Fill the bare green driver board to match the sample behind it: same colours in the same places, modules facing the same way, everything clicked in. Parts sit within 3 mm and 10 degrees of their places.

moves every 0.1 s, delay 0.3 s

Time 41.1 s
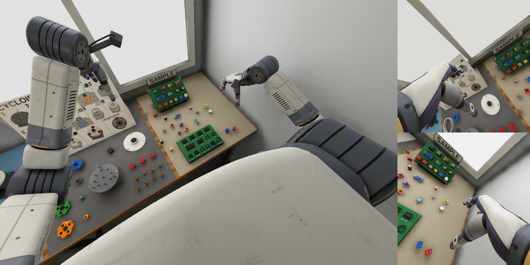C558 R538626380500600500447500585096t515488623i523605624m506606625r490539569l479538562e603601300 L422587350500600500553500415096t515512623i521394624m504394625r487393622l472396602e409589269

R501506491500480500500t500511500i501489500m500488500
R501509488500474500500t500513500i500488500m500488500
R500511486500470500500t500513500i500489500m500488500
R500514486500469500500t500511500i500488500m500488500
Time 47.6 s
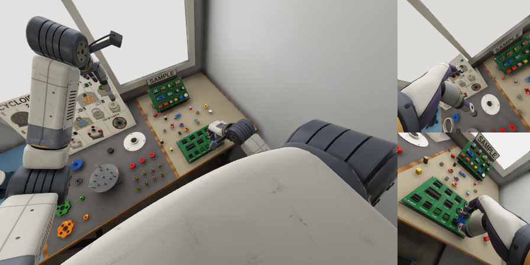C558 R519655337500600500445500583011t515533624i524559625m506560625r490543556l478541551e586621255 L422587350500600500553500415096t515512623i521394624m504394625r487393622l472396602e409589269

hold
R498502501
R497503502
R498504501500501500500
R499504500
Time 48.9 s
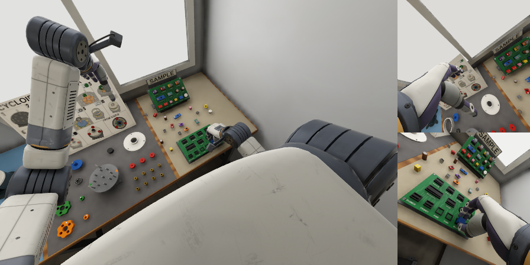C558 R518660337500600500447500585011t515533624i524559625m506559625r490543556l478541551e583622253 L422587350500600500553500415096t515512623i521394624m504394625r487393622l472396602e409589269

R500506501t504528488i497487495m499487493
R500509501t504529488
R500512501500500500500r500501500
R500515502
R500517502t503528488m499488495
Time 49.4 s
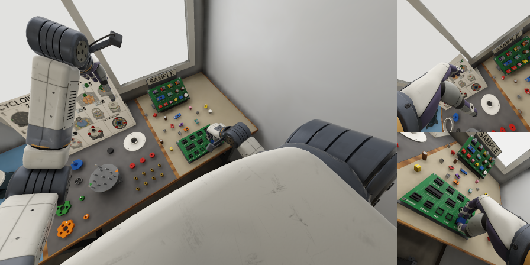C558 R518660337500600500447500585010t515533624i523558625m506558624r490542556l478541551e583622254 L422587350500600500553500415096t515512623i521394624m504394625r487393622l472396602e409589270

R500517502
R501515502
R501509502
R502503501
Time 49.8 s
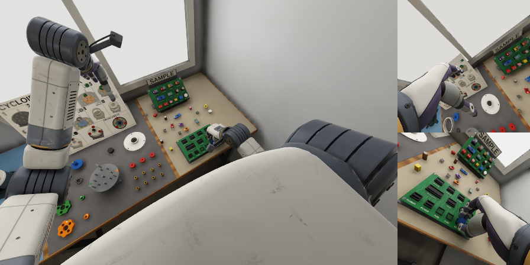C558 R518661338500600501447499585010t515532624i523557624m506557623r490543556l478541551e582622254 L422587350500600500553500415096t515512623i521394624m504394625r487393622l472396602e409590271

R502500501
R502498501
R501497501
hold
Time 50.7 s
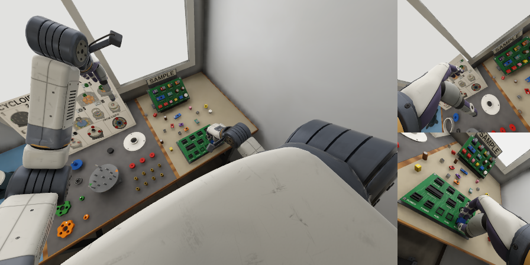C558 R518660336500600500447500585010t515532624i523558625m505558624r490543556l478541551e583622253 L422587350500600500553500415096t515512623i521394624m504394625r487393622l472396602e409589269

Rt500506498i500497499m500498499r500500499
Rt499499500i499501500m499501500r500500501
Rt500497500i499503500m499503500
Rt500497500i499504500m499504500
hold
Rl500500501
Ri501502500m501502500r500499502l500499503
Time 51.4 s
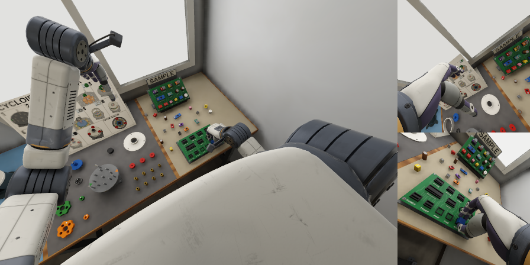C558 R518660337500600500447500585015t515530624i523560625m505560625r490543557l478541551e583622253 L422587350500600500553500415096t515512623i521394624m504394625r487393622l472396602e409589269

R500499500r500497504l501497504
R500495500t500501500i501502500r500499503l501498505
R499490500r500497504
R496483500m501501500r500498503l501500503
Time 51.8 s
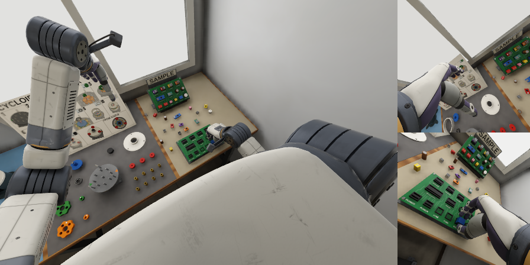C558 R518660337500600500447500585020t515528624i523563625m505563625r490542558l478541553e583622253 L422587350500600500553500415096t515512623i521394624m504394625r487393622l472396602e409589269

R491480500t500498500i500502500m501503500r500499503l500500502
R478481501r500500502l500500502
R464486502
R451492502r500501502e465516524
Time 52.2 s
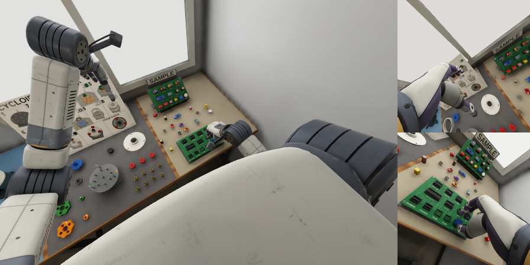C558 R518657337500600500447500585020t515529624i523565625m506564625r490539563l479539557e583622254 L422587350500600500553500415096t515512623i521394624m504394625r487393622l472396602e409589269

R443497502e467514532
R440499502e470510539
R441500503e470507541
R442500503e467505539
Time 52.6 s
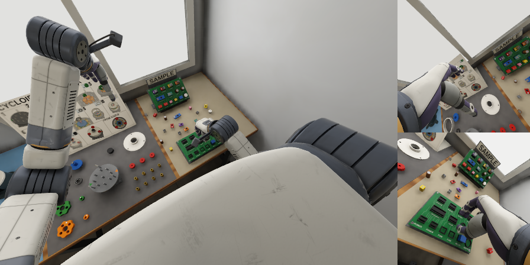C558 R502651337500600500447500585025t515527624i523566625m506567625r490540565l478539559e573627261 L422587350500600500553500415096t515512623i521394624m504394625r487393622l472396602e409589269

R441500502e467501541
R440502501e468497545
R443505502e470492546
R451509502e475491540
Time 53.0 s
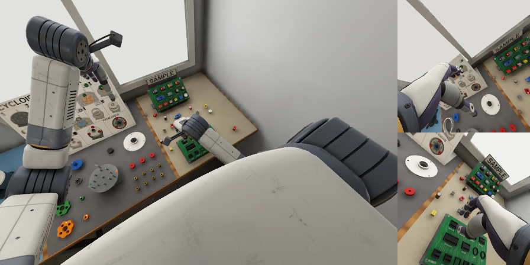C558 R478650338501600500447500585025t515527624i523566625m506567625r490540566l478539559e560630276 L422587350500600500553500415096t515512623i521394624m504394625r487393622l472396602e409589269

R462512502500499501500e479492527
R478513501e489495514
R489510500e496497508
R497506500l500500501e501499504
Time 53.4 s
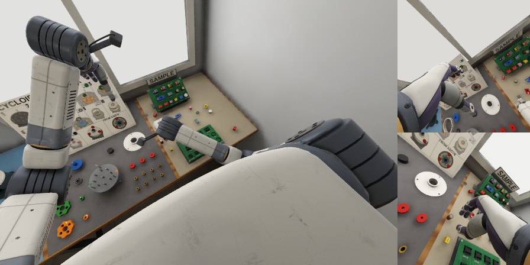C558 R457653339501600500447500585025t515527624i523566625m506567625r490540566l478539559e548628294 L422587350500600500553500415096t515512623i521394624m504394625r487393622l472396602e409589269

Re501500502
hold
hold
R501507499
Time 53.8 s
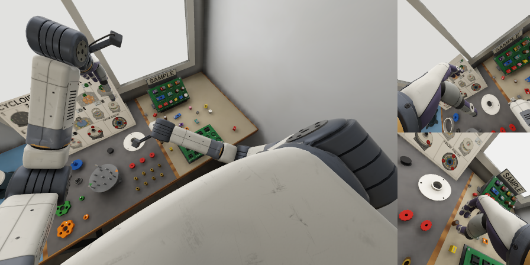C558 R452656339500600500447500585025t515527624i523566625m506567625r490540566l478539560e545626298 L422587350500600500553500415096t515512623i521394624m504394625r487393622l472396602e409589269

R501515498
R501518498500501500500
R500514499
R501509500
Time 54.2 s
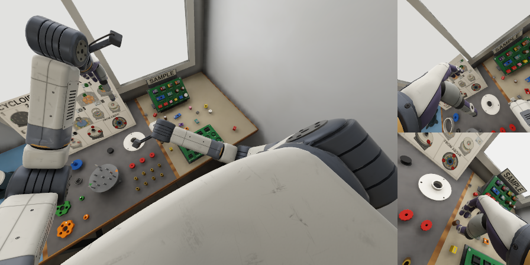C558 R453658339500600500447500584025t515527624i523566625m506567625r490540566l478539560e545627298 L422587350500600500553500415096t515512623i521394624m504394625r487393622l472396602e409589269

R500504500t500504500i500496500m500496500
R500502500
R500501500t500504500i500496500
Rt500504500i500496500m500496500
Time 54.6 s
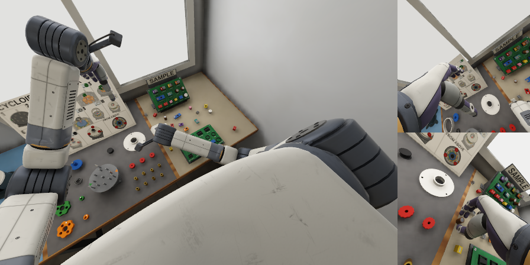C558 R453663339500600500447500585025t515527624i523566625m506567625r490540566l478539560e546627296 L422587350500600500553500415096t515512623i521394624m504394625r487393622l472396602e409589269

Ri500496500
Rt500503500i500496500m500496500
Rt500504500i500495500m500496500
Rt500499500i500497500m500496500
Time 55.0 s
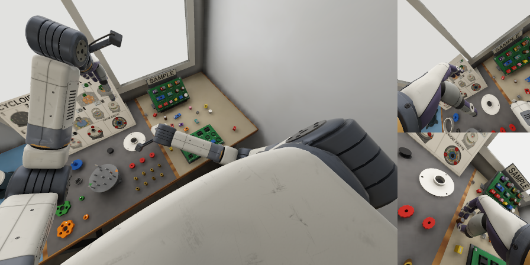C558 R453663339500600500447500585014t515532624i523561625m506562625r490540566l478539560e546627296 L422587350500600500553500415096t515512623i521394624m504394625r487393622l472396602e409589269

Rt500502499i500499499m499500500
Rt501508498i499498499m500499499r500500499l501500498
Rt501514496i499496498m500497498r500500497
Ri499495498m500495498l501501497
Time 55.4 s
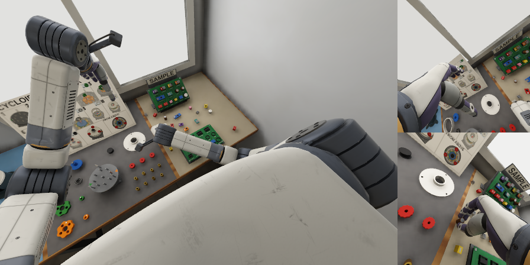C558 R453663339500600500447500585011t515532625i524557626m507558625r490540566l478539560e546627296 L422587350500600500553500415096t515512623i521394624m504394625r487393622l472396602e409589269

R500499500i499493498m499494498r500500497
R500493500r500500497l501500497
R500486500m500494497r500500497l500500498
R504477501r500500497l500500498
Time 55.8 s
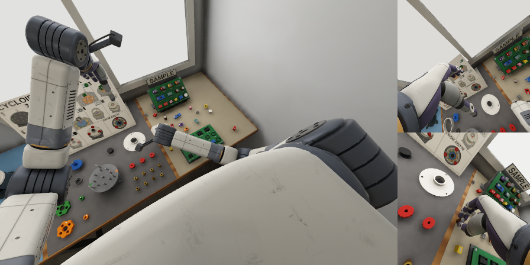C558 R453663339500600500447500585008t515535624i524558625m506559625r490540563l479539557e546627296 L422587350500600500553500415096t515512623i521394624m504394625r487393622l472396602e409589269

R510473501r500500497l500500498
R524474502
R539481503r500501498l500501498
R554490505e551493502
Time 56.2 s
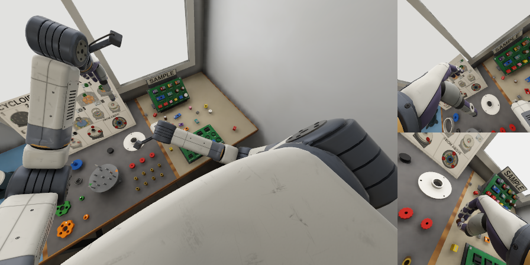C558 R454657339500600500447500585008t515535624i524557625m506558625r490540560l479540554e546627297 L422587350500600500553500415096t515512623i521394624m504394625r487393622l472396602e409589269

R562496506e562488500
R566499506r500501499l500501499
R565500506
R565503506
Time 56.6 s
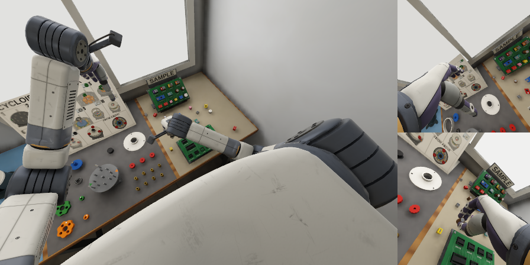C558 R471650340500600501447499585008t515535624i524557625m506558625r490541558l478541552e558626298 L422587350500600500553500415096t515512623i521394624m504394625r487393622l472396602e409589269

R563505506r499501499
R554510505
R542514504
R526515503
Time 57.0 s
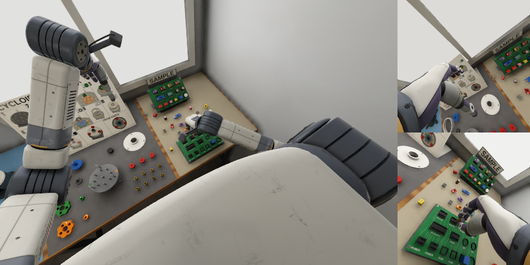C558 R497651343500600500447500585008t515535624i524557625m506558625r490542557l478541551e585617296 L422587350500600500553500415096t515512623i521394624m504394625r487393622l472396602e409589269

R512511501
R503506500
R501503500
hold
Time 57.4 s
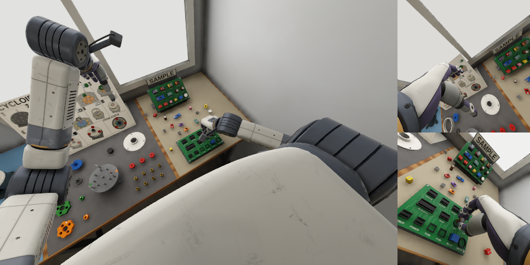C558 R511656344500600500447500585008t515535624i524557625m506558625r490542556l478541551e601607291 L422587350500600500553500415096t515512623i521394624m504394625r487393622l472396602e408589269

hold
hold
R500502500
R500503501
R500504500
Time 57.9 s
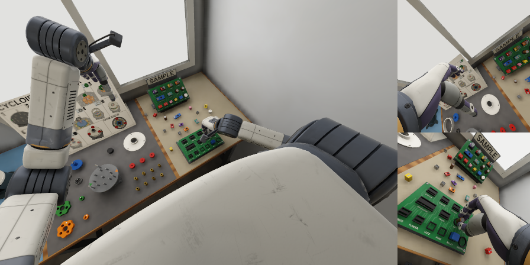C558 R512657344500600500447500585008t515535624i524557625m506558625r490542556l478541551e602607291 L422587350500600500553500415096t515512623i521394624m504394625r487393622l472396602e409589269

R500504500
R500503500
R500503500
R500503500
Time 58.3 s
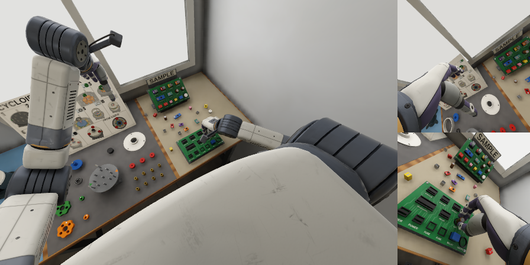C558 R512658344500600500447500585008t515535624i524557625m506558625r490542556l478541551e602607290 L422587350500600500553500415096t515512623i521394624m504394625r487393622l472396602e409589269

R500503500
hold
hold
R500503501t503519493i498490496m499491496
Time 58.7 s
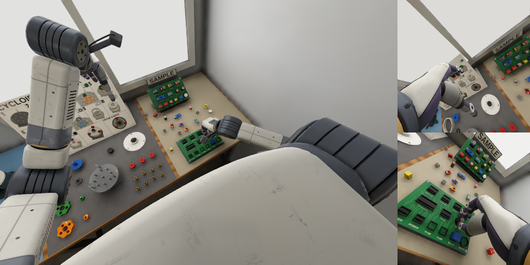C558 R512659344500600500447500585008t515535624i524557625m506558625r490542556l478541551e602607290 L422587350500600500553500415096t515512623i521394624m504394625r487393622l472396602e409589269

R500506501t504527488i497486494m499488494
R500509501t504527488m499488494r500501500
R500511501t504527488
R500513501
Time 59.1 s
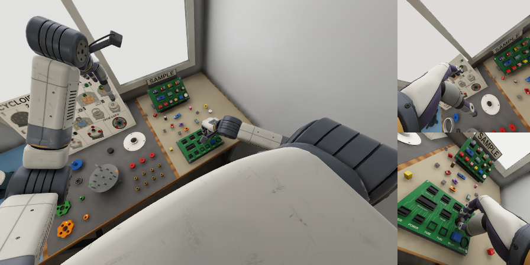C558 R512660345500600500447500585007t515535624i524557625m506558624r490542556l478541551e601607290 L422587350500600500553500415096t515512623i521394624m504394625r487393622l472396602e409589269

R501514501t503528488
R501514501
hold
R501509501
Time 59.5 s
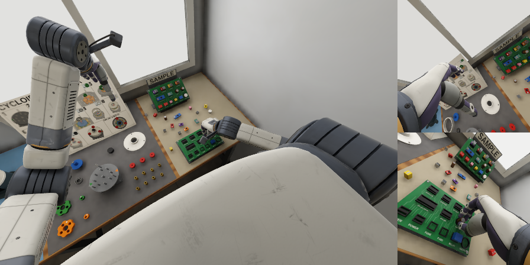C558 R511661346499600501447499585006t515535624i523556625m506557623r490543556l478541551e601608291 L422586350500600500553500415096t515512623i521394624m504394625r487393622l472396602e409590270

R501504500
R501500500
R501498500
R501498500
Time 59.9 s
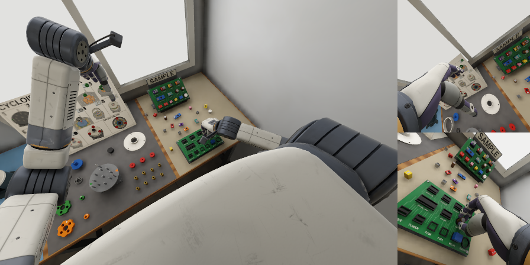C558 R512660345500600501447499585006t514535624i523556625m505557624r490543556l478541551e601608290 L422587350500600500553500415096t515512623i521394624m504394625r487393622l472396602e409589270

R501498501
hold
hold
Rt503525490i498487495r500500499
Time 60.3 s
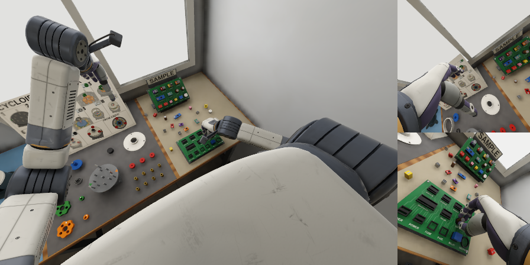C558 R512660344500600500447500585006t515536624i523557625m505558624r490543556l478541551e601608289 L422587350500600500553500415096t515512623i521394624m504394625r487393622l472396602e409589269

R500499501t502517494i499491497m500492497
Rt500506498i499497499m500497499r500500499
Rt500499500i499501500m500501500r500500501
Rt500497500i499503500m500504500
Rt500496500i500505500m500505500
Rt500496500i500507500m500506501r500498503l500500503
Rm500503501r500497504l500499503
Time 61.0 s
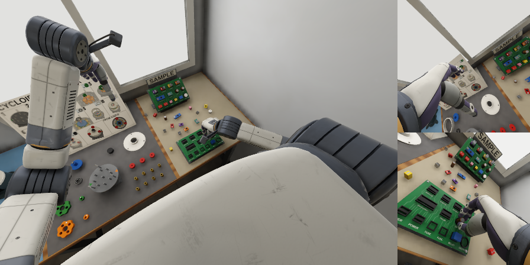C558 R512660344500600500447500585008t515534624i524557625m506558625r490543556l478541551e601608290 L422587350500600500553500415096t515512623i521394624m504394625r487393622l472396602e409589269

Ri500503500r500498507l501498506
Rm501501500
R500496499l500500503
R500491500r500500502l500500502
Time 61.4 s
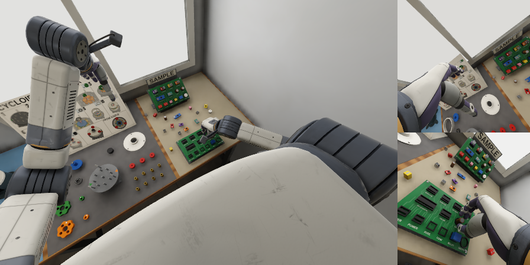C558 R512659345500600500447500585020t515529624i523564625m506564625r490541559l478541554e601608290 L422587350500600500553500415096t515512623i521394624m504394625r487393622l472396602e409589269

R501484504
R501480510t500497500i501502500m500502500
R503482523r500500501
R505486538t500498500e500488527
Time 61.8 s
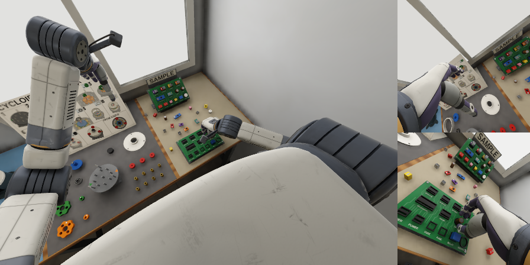C558 R512658344500600500447500585021t515529624i523565625m507565625r490540565l478540558e602607290 L422587350500600500553500415096t515512623i521394624m504394625r487393622l472396602e409589269

R507493552i500501500
R508498560
R508502562
R508505560
